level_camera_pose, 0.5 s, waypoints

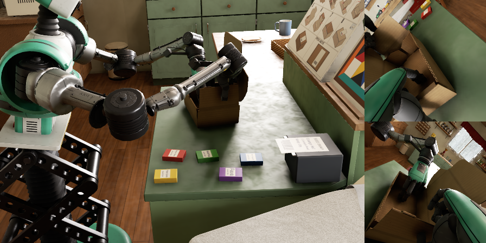R 102 456 1202, 0 95 30, 0 -30 95, 31, tips 16 15 107, 16 78 108, 6 44 75, -10 41 66, -22 39 60. L 39 549 1381, 9 100 3, -16 -2 99, 92, tips 15 6 125, 23 -99 126, 6 -104 125, -10 -40 66, -21 -39 59. Base. Camera 567, -2 42 91, 100 5 0
R526614551500595530500470595031t500500500i500500500m500500500r500500500l500500500 L510637595509600503484498599092t500500500i500500500m500500500r500500500l500500500 B500500500

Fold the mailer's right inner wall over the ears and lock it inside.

R528618543500596527500473596029t500501500r500499500l501500500 L510641596507599508484493598089i502501501m500506500
